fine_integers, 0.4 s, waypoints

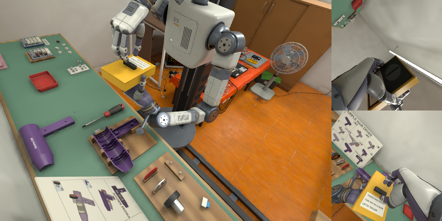R 500 115 1138, 5 0 -100, 98 21 5, 33, tips 15 23 124, 24 71 125, 6 71 125, -10 40 66, -22 39 60. L 505 118 1071, 6 -10 99, -32 94 12, 96, tips 15 10 123, 21 -109 122, 4 -105 126, -13 -103 122, -28 -101 104. Base. Camera 757 511 1399, -53 -43 -73, -73 66 14
50012,11521,113758,19440,24169,426,3309,1504,2256,12417,2356,7054,12513,645,7076,12505,-978,3991,6635,-2154,3907,5991,50529,11816,107111,1133,414,3308,9600,1462,994,12309,2074,-10890,12249,401,-10473,12575,-1302,-10311,12203,-2768,-10071,10427,0,0,0

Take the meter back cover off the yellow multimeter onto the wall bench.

50015,11542,110788,19428,24152,547,3300,1510,2270,12455,2352,7100,12524,642,7097,12483,-984,4005,6613,-2136,3908,6003,50527,11808,107206,1133,411,3309,8724,1540,-3949,12298,2019,-7183,12752,459,-8676,12661,-1234,-9172,12387,-2785,-10234,10397,5,-2,-3
